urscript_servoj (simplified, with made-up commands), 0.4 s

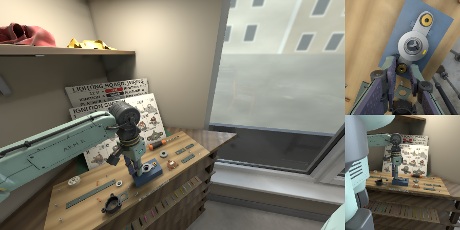R joints -57 108 68 125 -117 -96 -14, 570 -66 79, 1 0 -100, -86 -51 -1, 20. Torso joints 585. Base. Camera 236 -44 483, 77 -43 -47, -48 -87 0
servoj([-0.9946, 1.8876, 1.1828, 2.1900, -2.0454, -1.6842, -0.2512])
rq_move(212)
set_torso([0.585])
set_base([0.000, 0.000, 0.0000])

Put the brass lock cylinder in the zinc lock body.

servoj([-0.9889, 1.8920, 1.1701, 2.1700, -2.0672, -1.7004, -0.2461])
